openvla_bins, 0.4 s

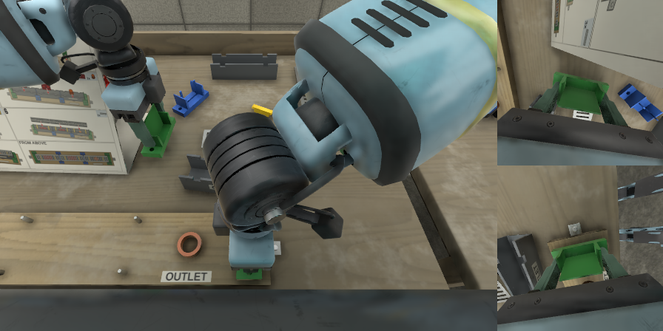R 3 120 355, 0 56 83, 0 83 -56, 69. L -195 -80 462, 0 56 83, 9 -82 56, 69. Base. Head 0 56. Camera 414, 0 -56 -83

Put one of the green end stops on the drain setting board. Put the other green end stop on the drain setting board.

128 128 128 127 128 128 190 128 128 128 128 128 128 142 128 128 128 128 128
